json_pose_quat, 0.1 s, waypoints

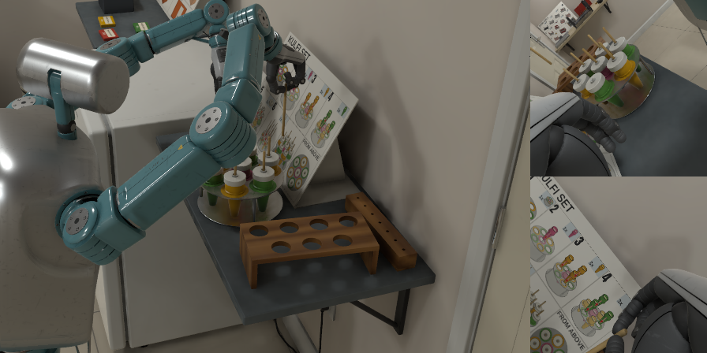R 633 -74 297, 7 1 -100, 99 13 7, 0, tips 17 36 106, 19 54 108, 7 44 69. L 630 246 133, 0 0 -100, 18 98 0, 54, tips 15 -12 124, 22 -81 125, 4 -81 125. Base. Camera -169 -1404 1055, 42 74 -53, 88 -48 3
{"right": {"position": [0.633, -0.074, 0.297], "rotation": [0.024, 0.657, 0.753, 0.027], "gripper": 0.000, "thumb": [0.017, 0.036, 0.106], "index": [0.019, 0.054, 0.108], "middle": [0.007, 0.044, 0.069]}, "left": {"position": [0.630, 0.246, 0.133], "rotation": [0.002, -0.088, -0.996, 0.001], "gripper": 0.054, "thumb": [0.015, -0.012, 0.124], "index": [0.022, -0.081, 0.125], "middle": [0.004, -0.081, 0.125]}, "base": [0.000, 0.000, 0.000]}

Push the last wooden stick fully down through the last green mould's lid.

{"right": {"position": [0.611, -0.021, 0.299], "rotation": [0.020, 0.655, 0.755, 0.024], "thumb": [0.017, 0.038, 0.106], "index": [0.019, 0.052, 0.108], "middle": [0.006, 0.043, 0.070]}, "left": {"position": [0.630, 0.245, 0.133], "rotation": [0.000, -0.083, -0.997, -0.001], "thumb": [0.015, -0.011, 0.124], "middle": [0.004, -0.082, 0.125]}}
